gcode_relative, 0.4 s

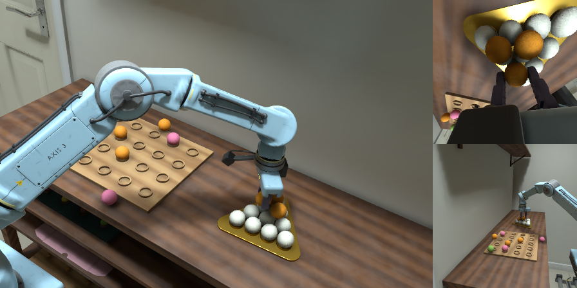R 571 -373 79, 1 1 -100, -81 -59 -1, 35. Base. Camera -147 -617 758, 71 38 -59, 52 -85 8

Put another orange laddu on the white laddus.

G91 G1 X0.1 Y-0.2 Z-12.2 A0.0 B0.0 C0.0 S31.4
